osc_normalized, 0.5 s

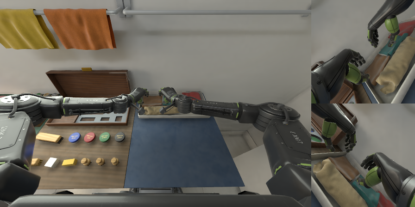R 573 -45 904, 45 17 -88, 78 40 48, 38, tips 14 20 124, 21 73 125, 4 73 125, -13 74 122, -27 76 109. L 569 73 901, 43 -17 -89, -77 44 -46, 38, tips 15 -20 124, 21 -73 125, 4 -74 125, -13 -74 121, -27 -76 110. Base. Head 0 49. Camera 102 0 1390, 66 0 -75, 0 -100 0

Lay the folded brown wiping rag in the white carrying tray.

[-0.069, -0.057, 0.139, 0.003, 0.058, -0.002, 0.19, 0.000, 0.000, 0.000, 0.000, 0.000, 0.000, 0.000, 0.000, 0.000, 0.000, 0.000, 0.000, 0.000, 0.000, 0.000, -0.062, 0.024, 0.147, -0.004, 0.050, 0.002, 0.18, 0.000, 0.000, 0.000, 0.000, 0.000, 0.000, 0.000, 0.000, 0.000, 0.000, -0.006, 0.000, 0.000, -0.013, 0.000, 0.000, 0.000, 0.000, 0.000, 0.000]
